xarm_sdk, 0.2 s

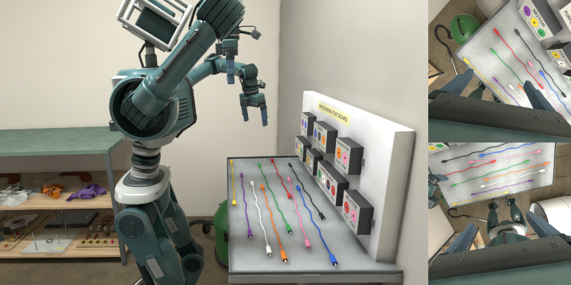R 287 -10 437, 0 0 -100, 0 -100 0, 110. L 395 234 239, 14 11 -98, 58 -81 -1, 110. Base. Camera 264 -964 507, -4 96 -29, 100 3 -4
right.set_servo_cartesian([287.3, -9.8, 437.2, -179.9, 0.0, 0.0])
right.set_gripper_position(850)
left.set_servo_cartesian([395.0, 233.6, 239.1, -179.6, -10.4, 35.3])
left.set_gripper_position(850)
base.move(0.0, 0.0, 0.0)

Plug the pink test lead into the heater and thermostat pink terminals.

right.set_servo_cartesian([288.1, -9.4, 437.0, -179.9, 0.0, 0.0])
left.set_servo_cartesian([395.7, 234.2, 238.8, -179.7, -10.3, 35.3])
